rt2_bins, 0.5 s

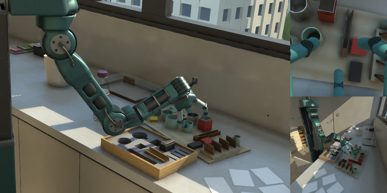R 640 114 979, 56 19 -81, 2 -98 -22, 70, tips 0 -44 153, 38 22 152, -38 22 152. Base. Camera -145 -1353 1663, 34 87 -35, 94 -34 7

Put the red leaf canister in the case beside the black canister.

0 164 153 127 83 105 186 134 128 128 128 128 128 128 128 128 128 128 128 128
